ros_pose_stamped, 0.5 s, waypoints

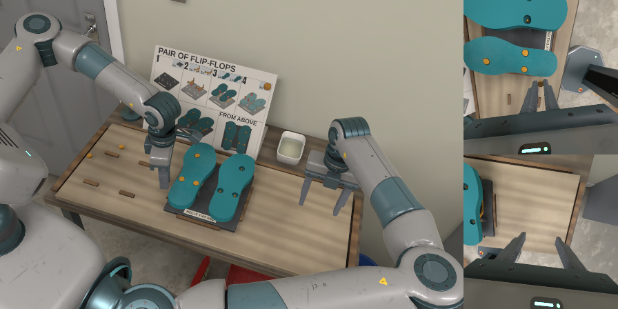R 579 -414 166, 0 0 -100, 12 -99 0, 80. L 476 -5 126, -1 1 -100, -92 -40 0, 15. Base. Camera -87 -398 978, 64 24 -73, 43 -90 9
right_pose: {position: {x: 0.5791, y: -0.4145, z: 0.1662}, orientation: {x: 0.998, y: 0.062, z: 0.000, w: 0.002}}
right_gripper: {position: 0.0795}
left_pose: {position: {x: 0.4761, y: -0.0049, z: 0.1262}, orientation: {x: -0.837, y: 0.547, z: 0.006, w: 0.001}}
left_gripper: {position: 0.0149}
base: {forward: 0.0000, left: 0.0000, turn_left: 0.000}

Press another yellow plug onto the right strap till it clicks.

right_pose: {position: {x: 0.5792, y: -0.4144, z: 0.1661}, orientation: {x: 0.998, y: 0.062, z: 0.000, w: 0.001}}
left_pose: {position: {x: 0.5365, y: -0.1233, z: 0.1360}, orientation: {x: -0.865, y: 0.501, z: 0.001, w: 0.000}}
left_gripper: {position: 0.0004}
base: {forward: -0.0001, left: 0.0000, turn_left: 0.000}
